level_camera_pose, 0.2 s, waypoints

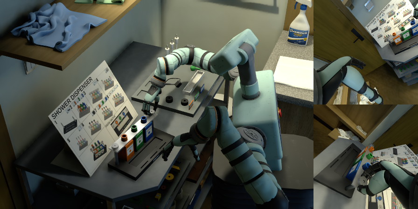R -47 1207 1506, 1 100 1, -72 1 -69, 20, tips 12 24 104, 20 56 105, 6 56 105. L 57 1014 1031, 0 100 0, 99 0 -15, 81, tips 13 10 103, 18 -89 104, 3 -90 105. Base. Camera 1329, -1 61 79, 100 2 0
R488802626501600501428501431020t500500500i500500500m500500500 L514754508500600500599500485081t500500500i500500500m500500500 B500500500

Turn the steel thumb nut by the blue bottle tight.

R488802626501600500404501470005t502504499i500499500m500497498
